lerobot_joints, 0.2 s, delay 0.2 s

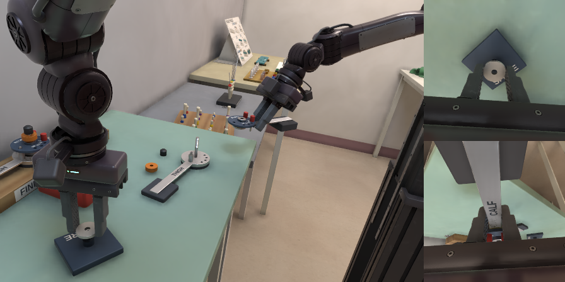R joints -47 17 -6 119 -29 -34 -5, 260 -111 924, 38 43 -82, -75 67 0, 18. L joints 61 55 -102 80 -52 -10 36, 429 348 889, 0 0 -100, 97 23 0, 31. Torso joints 946. Base. Camera 173 656 1224, 23 -87 -43, -95 -30 11
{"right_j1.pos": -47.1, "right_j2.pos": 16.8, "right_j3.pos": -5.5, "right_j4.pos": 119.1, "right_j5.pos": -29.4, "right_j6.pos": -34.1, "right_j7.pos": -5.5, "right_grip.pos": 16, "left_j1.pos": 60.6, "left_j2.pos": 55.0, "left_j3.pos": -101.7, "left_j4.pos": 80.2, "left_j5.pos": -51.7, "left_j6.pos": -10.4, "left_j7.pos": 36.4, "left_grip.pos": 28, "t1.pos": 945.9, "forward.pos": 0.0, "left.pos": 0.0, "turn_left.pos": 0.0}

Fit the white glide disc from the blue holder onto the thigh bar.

{"right_j1.pos": -47.1, "right_j2.pos": 16.8, "right_j3.pos": -5.4, "right_j4.pos": 119.3, "right_j5.pos": -29.6, "right_j6.pos": -34.3, "right_j7.pos": -5.3, "right_grip.pos": 0, "left_j1.pos": 64.9, "left_j2.pos": 56.3, "left_j3.pos": -101.3, "left_j4.pos": 89.9, "left_j5.pos": -57.5, "left_j6.pos": -13.5, "left_j7.pos": 44.1, "left_grip.pos": 0, "t1.pos": 944.9, "forward.pos": 0.0, "left.pos": 0.0, "turn_left.pos": 0.0}
